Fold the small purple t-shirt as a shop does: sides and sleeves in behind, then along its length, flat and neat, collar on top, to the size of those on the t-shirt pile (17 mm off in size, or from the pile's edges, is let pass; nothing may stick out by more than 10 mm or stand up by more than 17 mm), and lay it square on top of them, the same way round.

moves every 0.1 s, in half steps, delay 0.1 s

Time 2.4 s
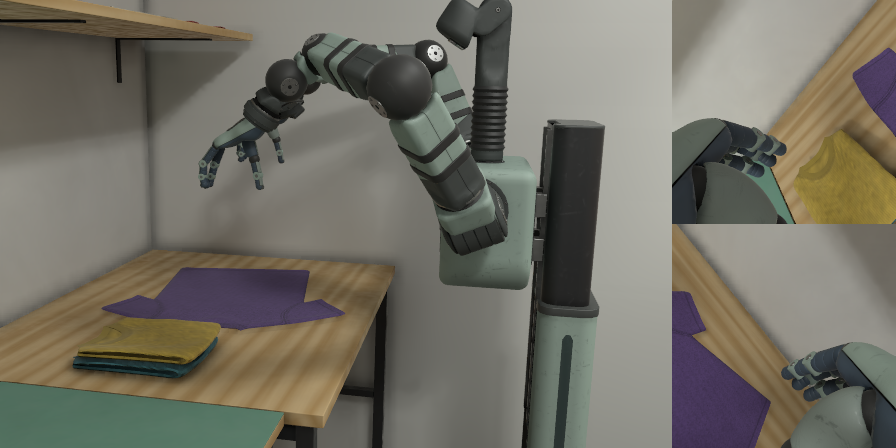C512 R459549653501600500402501518080t513494605i518586605m503587605r490586602e551492667 L458551563501600500598499482079t513506605i518414605m503413605r490414602e523504507

R514532527499496502500t500503500i500496500m500497500 L533540541500498500500t500497500i500504500m500503500
R515536528i500498500m500495500r500497500 L536544544500498500500m500505500r500503500
R517538528500496500500t500498499i500499499r500496500 L537546547500496500500t500502499i500501499r500504500
R516540530500496500500i500498500m500495500r500496500 L537548547i500502500m500505500r500504500
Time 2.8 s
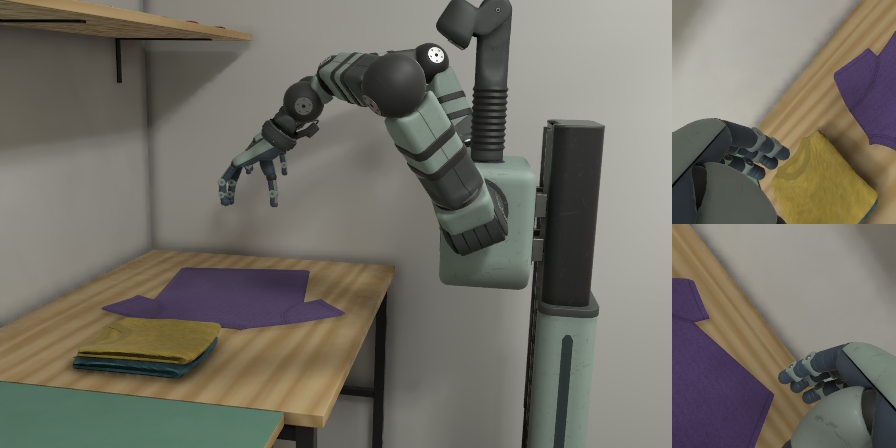C512 R462558660501600500401501515071t513498605i518580606m503583605r490581602e553494674 L466561573501600499599499484070t513501605i518420605m503418605r490418602e520504511

R516540532500496500500t500502500i500499500m500499500r500496500 L539550548500498500500t500495500i500503500m500501500r500505500
R517542533500496500500t500513501i500494501m500496500r500497500 L540552551500498500500t500500499i500501500m500501500r500501500
R517544533500496500500t500502500i500499500m500498500 L542554551500496500500t500497500i500503500m500503500r500503500
R519544534500496500500t500502500i500498500m500495500r500497500 L543554552t500498500i500503500m500505500r500503500e473496560
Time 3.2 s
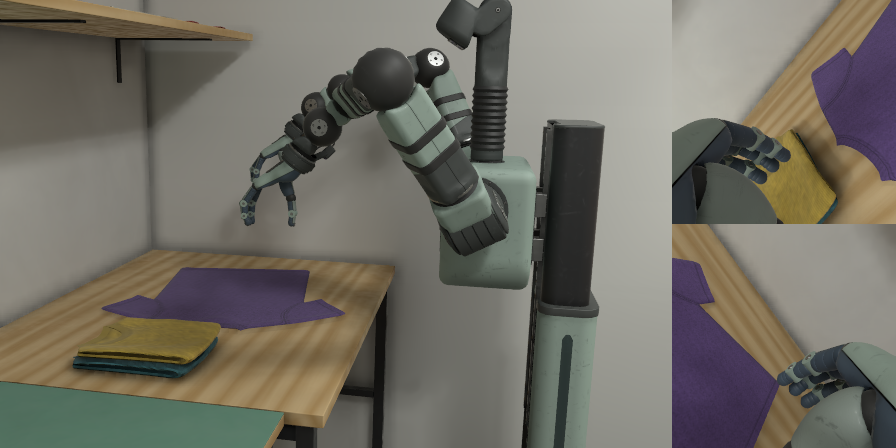C512 R466567667501600500401501512061t513505605i518577606m503579605r490578602e555496682 L474573584500600499599500486064t513499604i518423606m504421605r490422602e517501521

R519544534500496500500t500499499i500499499m500495500r500496500 L541554553502496501500t500496500i500504500r500505500
R517544533500496500500t500501499m500495500r500496500 L542554551t500496500i500504500m500505500r500504500
R518542531499496502500t500502500i500498500m500495500r500496500 L542554551500496500500t500494500m500501500r500505500
R518542531499496502500t500503500i500496500m500496500r500497500 L540552551t500499500i500500499m500501500r500501500
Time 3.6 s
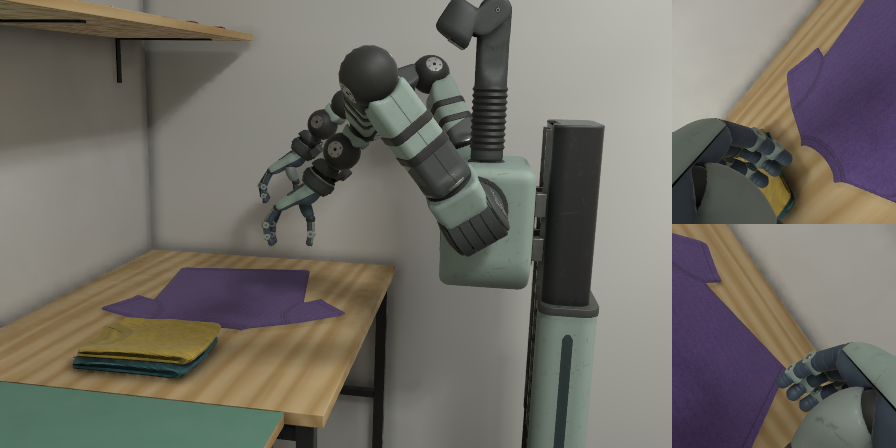C512 R469576673500600499400500509057t513505604i518575605m503574605r490574602e557500689 L481583594500600500599500488056t513494605i518427606m504426605r490427602e512500537

R518542531502496501500t500505500i500497500m500499500r500496500 L539550548500498500500t500497500i500502500m500503500r500503500
R517540528502496501500t500515499i500492500m500497500 L538550545500496500500t499497500i500504500m500505500r500503500
R515538528500496500500t500501500i500499500m500497500 L536548544t499496500i500506500m500505500r500505500
R515536525500496500500t500501500i500497500m500495500r500497500 L535544542502498501500t500496500i500505500m500505500
